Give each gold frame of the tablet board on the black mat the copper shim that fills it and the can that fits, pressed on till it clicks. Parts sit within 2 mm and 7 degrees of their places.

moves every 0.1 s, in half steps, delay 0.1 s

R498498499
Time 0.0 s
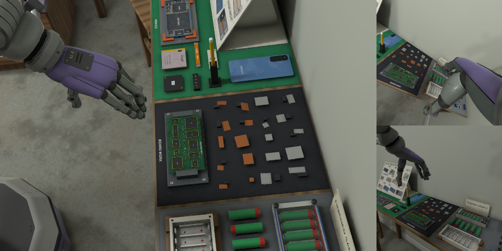C554 R450646374500600500600500492093t515490622i521603619m504605623r487605619l472601598e399604377

B502497502
B508491509
B516482517
B523474525
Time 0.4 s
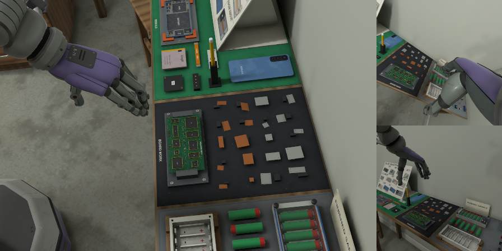C554 R452646375500600500600500494093t515490622i521603619m504605623r487605619l472601598e400603377

B530467532
B536461538
B540456543
B542454545
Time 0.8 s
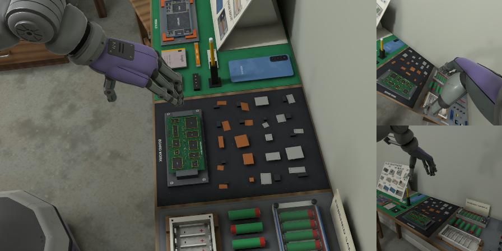C554 R471646378500600500600500507093t515490622i521603619m504605623r487605619l472601598e419603374

B543454546
B543454547
B541456544
B537459540
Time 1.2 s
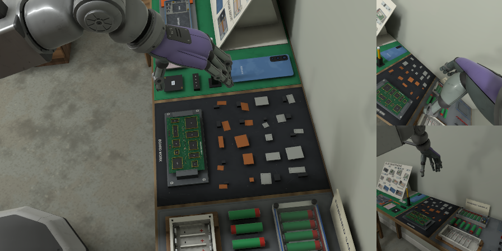C554 R490646386500600500598500520093t515490622i521603619m504605623r487605619l472601598e440603375

B532464535
B526471528
B519479521
B512488513
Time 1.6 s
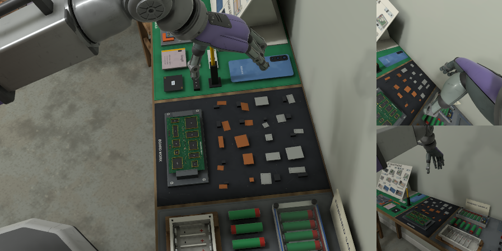C554 R502646392500600500596500529093t515490622i521603619m504605623r487605619l472601598e453603377

hold
hold
hold
hold
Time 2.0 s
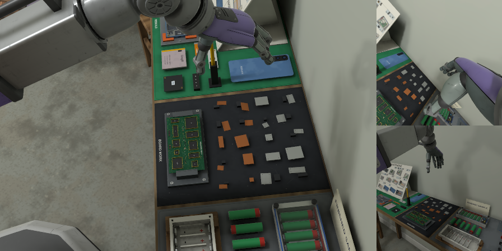C554 R503646393500600500595500530093t515490622i521603619m504605623r487605619l472601598e454603377

hold
hold
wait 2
R499500497e499500502
hold
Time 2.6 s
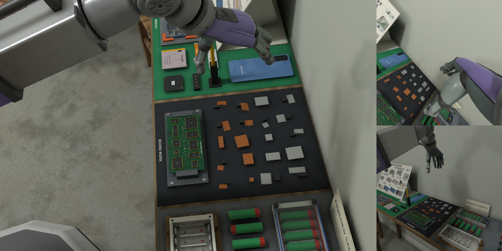C554 R503646393500600500595500530093t515490622i521603619m504605623r487605619l472601598e454603377

Re500498500
Re498496499
R498498499e498494499
Re497496501
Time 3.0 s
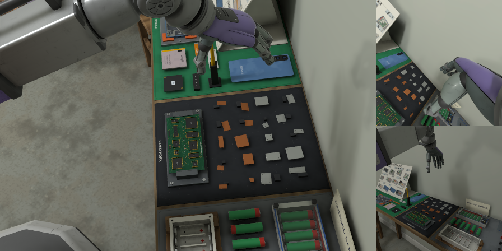C554 R503646393500600500595500530093t515490622i521603619m504605623r487605619l472601598e454603377

Re498494499
Re498494499
R499498497e498494499
Re500496500
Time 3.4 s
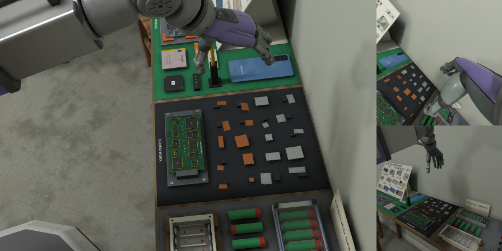C554 R503646393500600500595500530093t515490622i521603619m504605623r487605619l472601598e454602377

hold
R498496499
hold
hold
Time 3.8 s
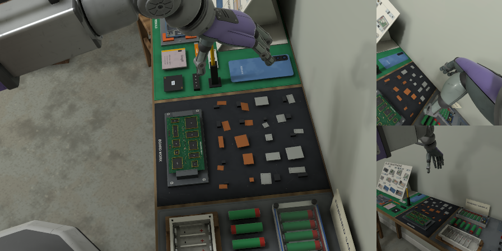C554 R503646393500600500595500530093t515490622i521603619m504605623r487605619l472601598e453601377

hold
hold
Ri499500500m500497500
Ri498500500m500484501r500487503l500496502
Ri496500500m500454490r500461499l501477507
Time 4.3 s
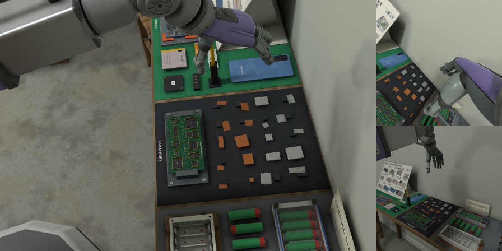C554 R503646393500600500595500530093t515490622i520603619m504599623r487602620l472600599e453601377

Ri495500500m501444474r502437478l506450499
Rm503454465r503446462l509443479
Rr503469462l507460471
Rm501492488l504481475
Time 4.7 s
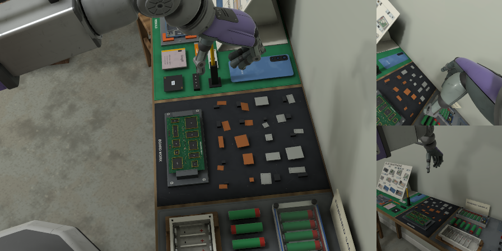C554 R503646393500600500595500530067t515490622i516603619m506541595r490537594l478543591e453601377

Rm500497496r501497492l503494487
Rt500501500i500499500m500499498r500499497l502497493
R497508501496488499500t500505500i500496501r500499498l502499496
R498520506491476495500t500508500i500493502
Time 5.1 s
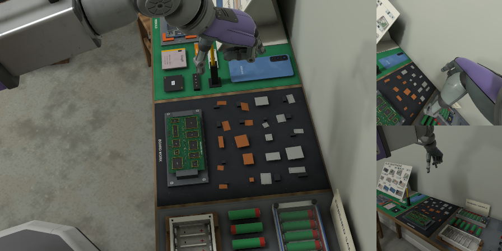C554 R503647393500600499594500533062t515492622i515601619m506537587r491532579l481532572e454602377

R497536510487468494500t500510500i500492503
R496550513486466491500t500510499i500491502
R495558515488466492500t500510494i500490495
R493558517488466492500t500511488i500489489
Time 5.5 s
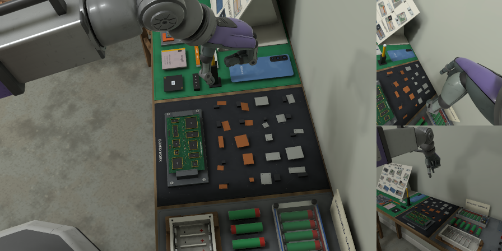C554 R503655395506599491585499552046t515503621i515592622m506537587r491531578l481532571e454607378

R495556517488466490500t500509487i500490485
R495556517491468489500t501509490i501490489
R495558517491468489500t501509493i501491494
R493556517491466489500t501510496i501490498
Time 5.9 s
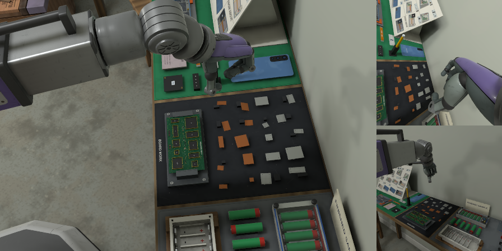C554 R502668399516598485570499571026t516516607i516577607m506537587r491531578l481532571e453618379

R495556517491466489500t500504499i500498499r500500499
R495556515493468487500t501512496i502489495m500499497r500499497l501500498
R493558515493466487500t500501500i500497500m500499500r500500499l501500500
R493556515494466486500t501500500i500499501m500500501
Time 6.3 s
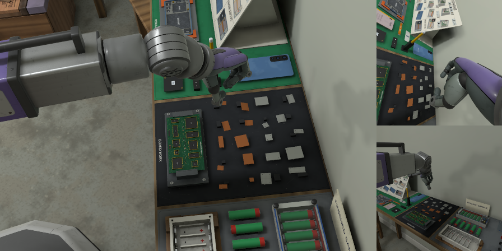C554 R502680403529595485550498587009t517528603i518567603m506536585r491531577l482532569e452630380

R495556515496468486500t500498501
R495558517496468486500
R495556517496466486500
R493556517498466487500
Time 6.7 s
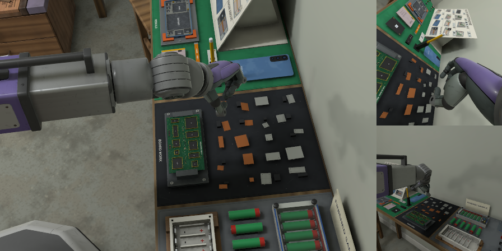C554 R501693407542590490527498596011t517526604i517569605m506536587r491531578l482532570e452642380

R493556515500466485500
R495558515500466485500
R495568515500466485500
R495582515500468485500
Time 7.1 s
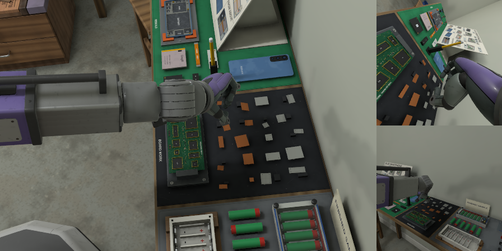C554 R501708412553585503499497600011t517526604i517569605m506536587r491531578l482532570e453658378

R494568513503468484500
R495540509502468486500
R497516503501476490500
R500506500501490496500
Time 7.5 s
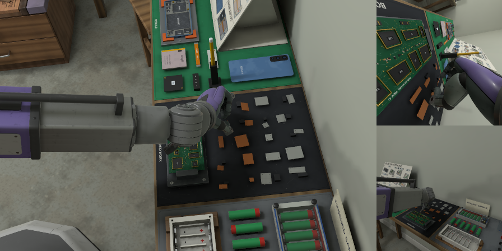C554 R500718414560579516478497597011t517526604i517569605m506536587r491531578l482532570e456669376

R499502497
hold
hold
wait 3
R498496499
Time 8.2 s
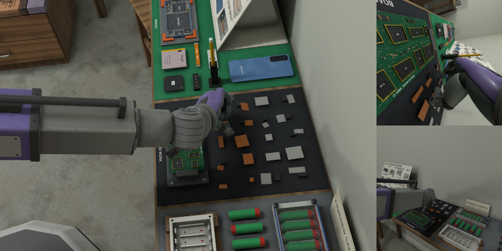C554 R500719414559579517477497597011t517526604i517569605m506536587r491531578l482532570e456670376

hold
hold
hold
R501510498
R503522499
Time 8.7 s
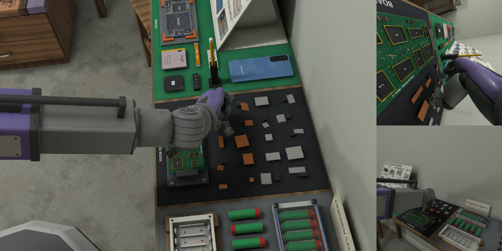C554 R500718414559579517477497597011t517526604i517569605m506536587r491531578l482532570e456669376

R503526499
R499524497
R499518497
R498510499
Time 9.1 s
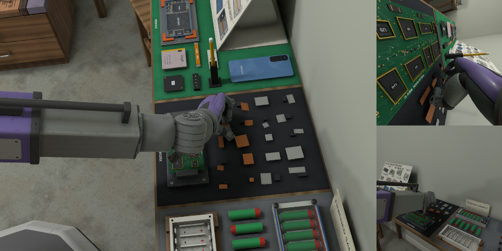C554 R501724414559579517477497597011t517526604i517569605m506536587r491531578l482532570e457674376

R498504499
hold
hold
Rt501500500
hold
R501500498
hold
R498500499
Rt501499500
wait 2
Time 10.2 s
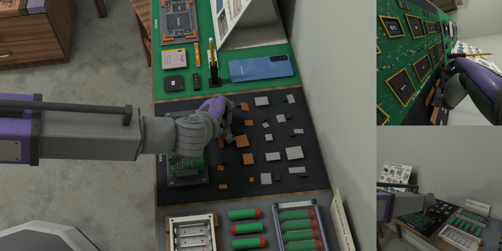C554 R501725414559579517477497597012t517526603i517569605m506536587r491531578l482532570e457675376

Rt501503501i500497500
Rt501504501i501495500
Rt501505500
Ri501495499
Ri501495499
Rt500502500
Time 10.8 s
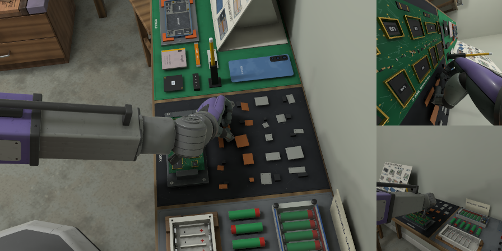C554 R500725414559579517477497597006t517530604i518565605m506536587r491531578l482532570e457675376

Rt500499500i500498499
Rt500501499i500496498m500499496r500499496l501500498
Rm500498496l502499496
Rt501503499i501495498m500498496r500499496
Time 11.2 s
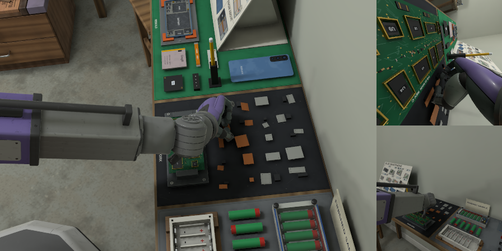C554 R500725415559579517477496597005t517530604i518565605m506536585r491531576l482532569e457675376

R501496498m500498496r500499496l502499496
R501492498m500498496r500499496
R499480497500502500500t500502499i501496498m500499496r500499496l501500498
R499462497500508500500
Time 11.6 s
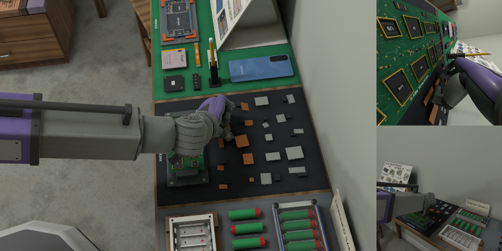C554 R500724414559579516478497597004t518530604i518564605m507533579r492529572l483530564e457674376

R496452499500516500500r500500497l500501500
R490456497501528498500
R487472494501534498500
R485486493500536500500
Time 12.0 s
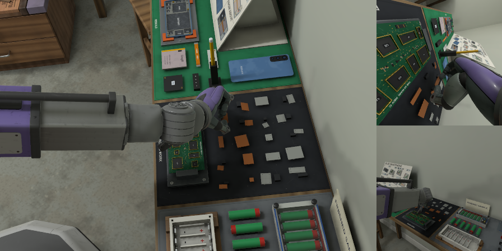C554 R499716413561579506496497600004t518530604i518565605m507533578r492529570l482531563e449667378

R483496493500538500500
R482498492500538500500
R480498492500536500500
R480498492498536499500
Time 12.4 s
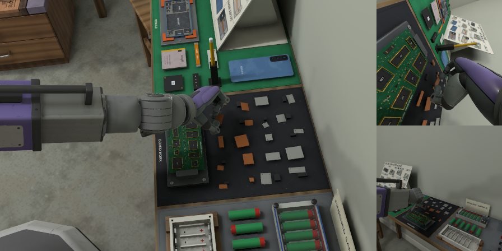C554 R496715412560579491520497598004t518530604i518565605m507533578r492529570l482531563e441666382

R482498492498538499500
R481498494500538500500
R481498494500536500500
R482498492501538498500
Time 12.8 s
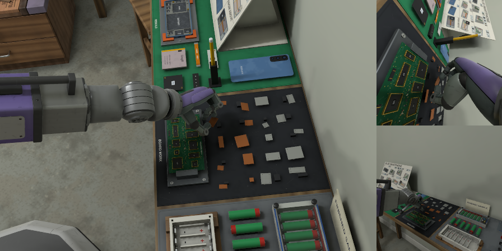C554 R491715409555579472548497588004t518530604i518565605m507533578r492529570l482531563e431665390

R482498492501538498500r500500499
R481498494500536500500
R482498492500538500500i501495498m500500499r500500498l501500500
R484498491500540500500m500500498r500500497l501500499
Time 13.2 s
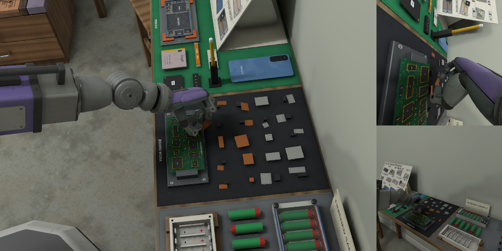C554 R488715408547579461567497574004t518530604i518565605m507533578r492530570l482531563e426665395

R484498491500538500500
R483498493498538499500
R482498492498538499500
R482498492501538498500
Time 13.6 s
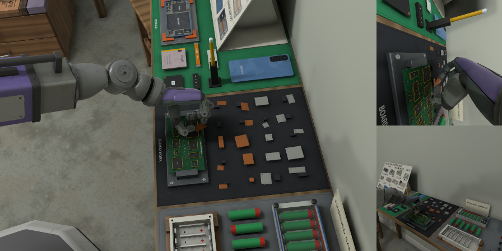C554 R483715406533579447587497549004t518530604i518564605m507533576r492530569l483531561e423665405

R483498493501538498500
R483500495500536500500
R485504493499536502500t499502498i500496498
R487508494499536502500
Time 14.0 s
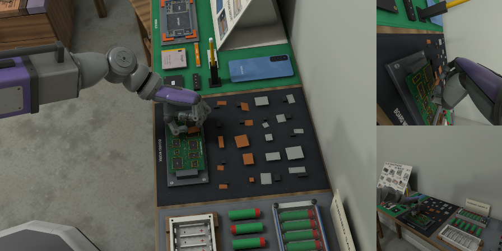C554 R479716404518579441597496524004t518530604i518565605m507533576r492530569l483531561e424666412

R493510496500530500500r500500499l501500501
R496512499i501495498
R498512499t499501499
R499508497i501496498m500500501r499500500
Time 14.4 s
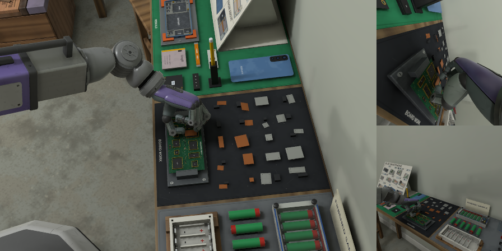C554 R478718404510579439599496511003t518531604i518565606m507533576r492530569l483531561e426668416

R501504498l501500502
Rm500501502
R499500497
hold
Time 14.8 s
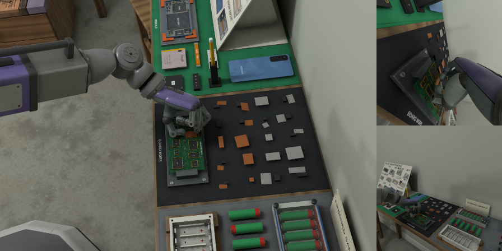C554 R478719404510579439599496511004t517531604i518565606m507534578r492530570l483530562e426669416

hold
hold
R500496500
R500494500500498500500
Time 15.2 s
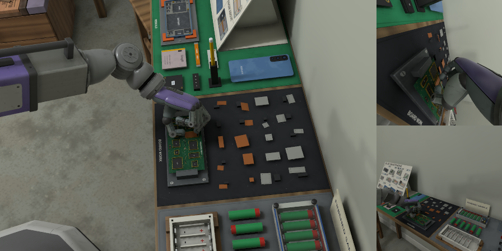C554 R478719404510579439599496511004t517531604i518565606m507534578r492530570l483530562e426669416

R500494500500486500500
R498496499500474500500
R499500497500480500500
R499504497
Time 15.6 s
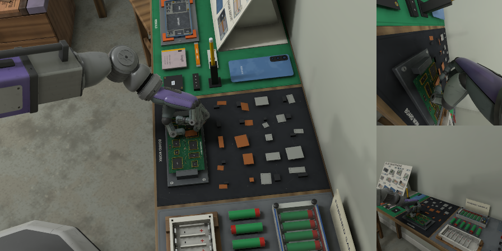C554 R478718404517578440597497524004t517531604i518565606m507534578r492530570l483530562e423668412

hold
hold
hold
Ri501498499r500500499l500500501
Rt501500500i501500500r500500501l501500500
